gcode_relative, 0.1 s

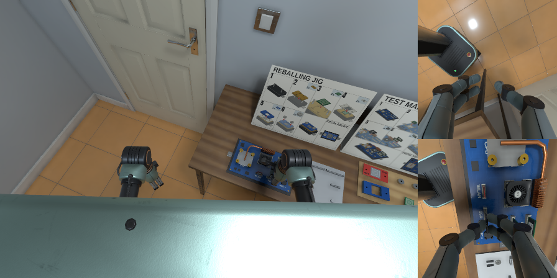R 338 -265 74, 7 -3 -100, 94 -34 8, 0, tips 0 -9 144, 12 7 146, -12 6 147. L 306 232 82, -3 3 -100, 77 64 -1, 24, tips 0 21 145, 12 -20 147, -12 -20 146. Base. Camera 112 3 872, 44 1 -90, 3 -100 0

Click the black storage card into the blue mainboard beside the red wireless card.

T1 G91 G1 X-1.0 Y-0.1 Z-1.7
T2 G91 G1 X0.0 Y0.0 Z0.0 A0.0 B0.0 C0.0 S24.0
